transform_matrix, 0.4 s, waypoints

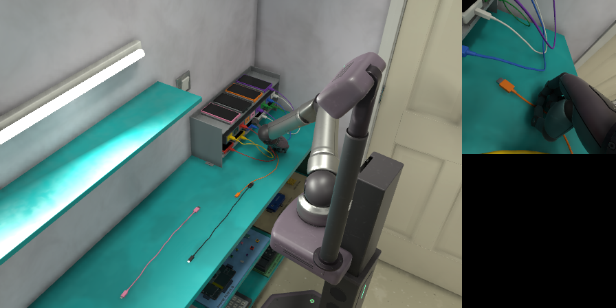R 494 -424 795, 22 -6 -97, -25 -97 0, 0, tips 18 38 106, 20 51 108, 6 44 72, -10 40 64, -21 39 57. Base. Camera -342 1022 2165, 46 -61 -64, -79 -61 1
matrix: 0.944 -0.250 0.217 0.494 -0.243 -0.968 -0.060 -0.424 0.225 0.004 -0.974 0.795; gripper: 0.000; thumb: 0.018 0.038 0.106; index: 0.020 0.051 0.108; middle: 0.006 0.044 0.072; ring: -0.010 0.040 0.064; little: -0.021 0.039 0.057
base: 0.000 0.000 0.000

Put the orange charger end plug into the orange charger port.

matrix: 0.927 -0.305 0.219 0.476 -0.296 -0.952 -0.073 -0.428 0.231 0.003 -0.973 0.797; thumb: 0.018 0.046 0.102; index: 0.021 0.043 0.103; middle: 0.006 0.044 0.067; ring: -0.010 0.040 0.059; little: -0.021 0.039 0.054
